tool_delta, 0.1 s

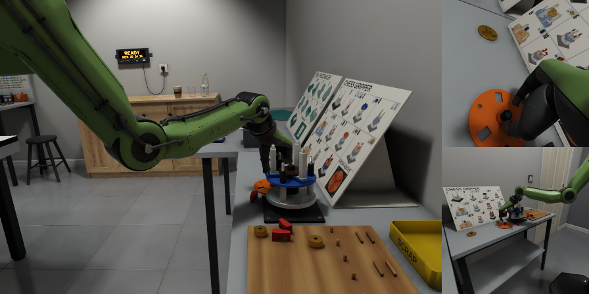R 129 307 798, 1 100 -1, 72 0 69, 16, tips 15 25 124, 15 68 125, 6 44 74, -10 40 66. Base. Camera 352, -1 27 96, 100 5 0

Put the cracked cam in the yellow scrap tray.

R498499467500500499501t500500500i500499500m500500500r500500500 B500500500
